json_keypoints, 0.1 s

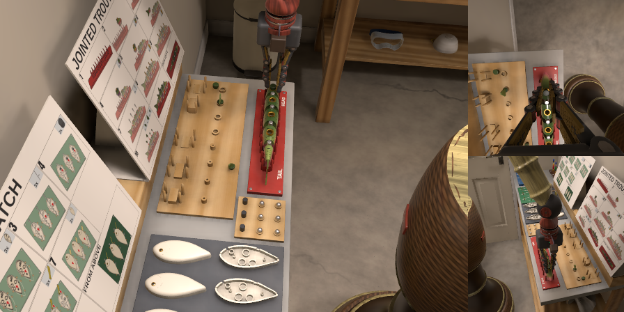R 544 -262 89, 1 -8 -100, -98 -19 1, 14. Base. Camera 397 633 852, 17 -63 -76, -96 -28 2
{"arm": {"points": [542.9, -252.4, 208.7, 560.9, -259.2, 89.1, 527.4, -265.5, 89.2]}, "base": [0.0, 0.0, 0.000]}

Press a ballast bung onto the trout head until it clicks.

{"arm": {"points": [543.0, -252.2, 207.0, 565.9, -258.1, 87.3, 522.4, -266.4, 87.5]}, "base": [0.0, 0.1, 0.000]}
